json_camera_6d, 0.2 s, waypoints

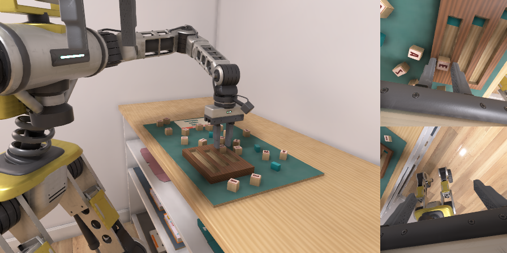R -110 -117 340, -2 94 33, -26 32 -91, 110. L 100 51 791, -2 94 33, -90 13 -41, 30. Base. Camera 365, 2 -94 -33
{"right": {"position": [-0.110, -0.117, 0.340], "rotation": [0.966, 0.101, -0.237, -0.257, 0.319, -0.912], "gripper": 0.110}, "left": {"position": [0.100, 0.051, 0.791], "rotation": [0.432, 0.306, -0.849, -0.902, 0.128, -0.413], "gripper": 0.030}, "base": [0.000, 0.000, 0.000]}

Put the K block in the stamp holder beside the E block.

{"right": {"position": [-0.110, -0.117, 0.340], "rotation": [0.966, 0.101, -0.237, -0.257, 0.319, -0.912], "gripper": 0.110}, "left": {"position": [0.100, 0.034, 0.795], "rotation": [0.376, 0.313, -0.872, -0.927, 0.109, -0.360], "gripper": 0.030}, "base": [0.000, 0.000, 0.000]}
